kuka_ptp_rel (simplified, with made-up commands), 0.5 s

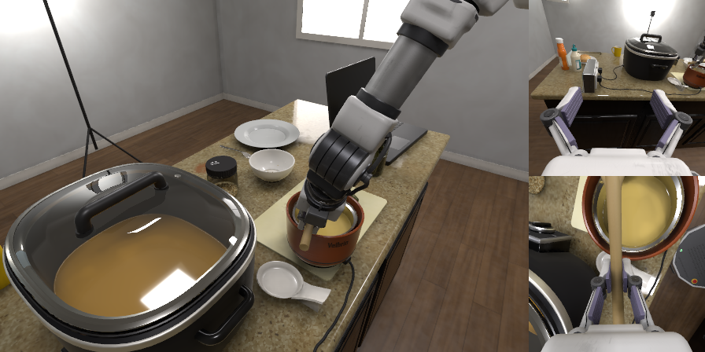R joints 141 2 113 132 36 -22, 512 -346 173, 2 -41 -91, -89 41 -20, 13. L joints 139 52 103 71 -54 32, 601 347 273, 62 -78 -7, -78 -63 7, 96. Torso joints 766. Camera 661 91 587, -11 -82 -55, -99 14 -1

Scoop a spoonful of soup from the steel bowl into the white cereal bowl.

R: PTP_REL {A1 4.32, A2 16.16, A3 2.39, A4 -20.72, A5 4.29, A6 -2.00}
R: GRIP(0.0)
L: PTP_REL {A1 -0.10, A2 0.02, A3 -0.17, A4 -0.08, A5 -0.13, A6 0.12}
